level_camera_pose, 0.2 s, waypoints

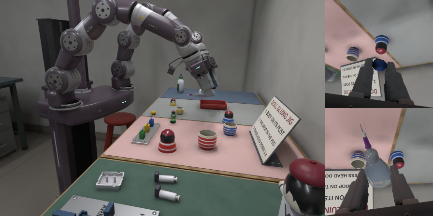R 171 180 785, 47 88 1, -3 0 100, 38. L 223 181 915, 33 81 -48, 83 0 56, 23. Base. Camera 324, 0 30 95, 100 -1 0
R543545446547588501497500600038 L556545479533581452583500556023 B500500500

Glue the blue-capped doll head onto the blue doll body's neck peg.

R543545446546589501497500600037 L556545479533581452583500556019 B487492500
